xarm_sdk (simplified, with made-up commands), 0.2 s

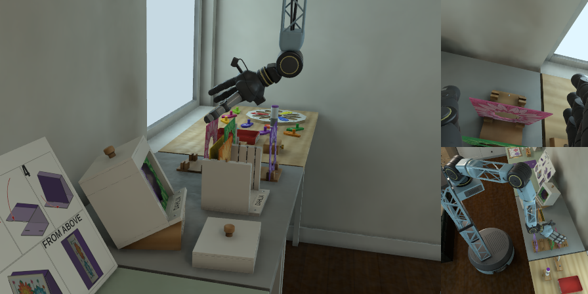R 570 -575 208, 77 -29 -57, -26 -96 14, 152, tips 0 -95 175, 30 92 177, 0 92 177, -30 93 177. Camera 766 1013 533, -13 -95 -27, -99 13 4
arm.set_servo_cartesian([570.0, -574.8, 208.1, 166.3, -54.1, -3.8])
arm.set_gripper_position(850)
arm.move_thumb(0.0, -94.8, 175.0)
arm.move_index(30.3, 92.2, 177.3)
arm.move_middle(0.0, 92.3, 177.0)
arm.move_ring(-30.3, 92.5, 177.3)

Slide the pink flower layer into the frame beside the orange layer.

arm.set_servo_cartesian([575.0, -575.7, 196.9, 165.4, -54.6, -3.6])
arm.move_thumb(0.0, -95.2, 174.6)
arm.move_index(30.3, 92.0, 177.7)
arm.move_middle(0.0, 92.4, 176.9)
arm.move_ring(-30.3, 92.5, 177.4)
